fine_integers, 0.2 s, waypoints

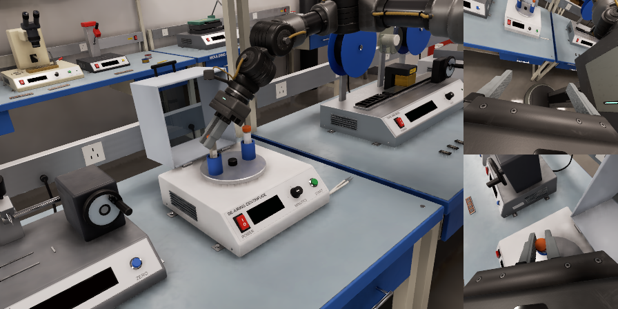R 486 -724 189, 65 -19 -73, -27 -96 0, 18. L 416 43 412, -26 -73 -63, -97 19 18, 110. Camera 971 3 545, -55 -72 -41, -77 64 -9
48646,-72432,18940,28062,-3917,10978,1807,41568,4264,41248,15463,-17186,5242,11000

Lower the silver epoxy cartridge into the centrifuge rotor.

48633,-72360,17982,28052,-3915,10987,0,41588,4259,41238,15460,-17185,5244,11000
